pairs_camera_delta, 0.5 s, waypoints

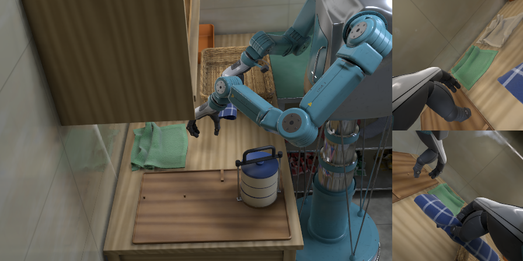R 136 -135 1785, 6 78 63, -100 5 2, 0, tips 16 43 122, 21 58 125, 4 57 124. L 36 6 1666, 16 78 61, 97 -1 -25, 52, tips 15 -13 124, 21 -80 125, 4 -80 125. Base. Camera 1221, -7 -77 -63

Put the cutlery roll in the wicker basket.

R: position x=+30 y=-132 z=+149 rotation rx=+0.1 ry=+0.1 rz=-0.1 thumb thumb_x=+1 thumb_y=+10 thumb_z=-5 index index_x=+0 index_y=-10 index_z=-3 middle middle_x=+0 middle_y=-4 middle_z=-2 | L: position x=+0 y=+0 z=+0 grip=+1 thumb thumb_x=+0 thumb_y=+0 thumb_z=+0 index index_x=+0 index_y=+0 index_z=+0 middle middle_x=+0 middle_y=+0 middle_z=+0
